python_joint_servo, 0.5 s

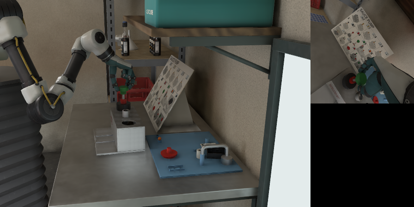R joints 4 22 134 4 -102 21, 395 -330 197, 0 -11 -99, 97 -25 3, 36, tips 6 18 123, 25 66 125, 8 72 126, -10 43 56, -22 42 50. Torso joints 394. Base. Camera -487 -1278 517, 72 63 -29, 66 -75 0
arm.servo_j([0.067, 0.384, 2.346, 0.074, -1.772, 0.363])
arm.gripper.move(0.036)
arm.move_thumb(0.006, 0.018, 0.123)
arm.move_index(0.025, 0.066, 0.125)
arm.move_middle(0.008, 0.072, 0.126)
arm.move_ring(-0.010, 0.043, 0.056)
arm.move_little(-0.022, 0.042, 0.050)
torso.move(0.394)
base.move(0.000, 0.000, 0.000)

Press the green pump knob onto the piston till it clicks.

arm.servo_j([0.070, 0.385, 2.344, 0.075, -1.773, 0.363])
arm.gripper.move(0.051)
arm.move_thumb(0.014, 0.014, 0.124)
arm.move_index(0.024, 0.079, 0.125)
arm.move_middle(0.006, 0.079, 0.124)
arm.move_ring(-0.010, 0.042, 0.062)
arm.move_little(-0.021, 0.039, 0.058)
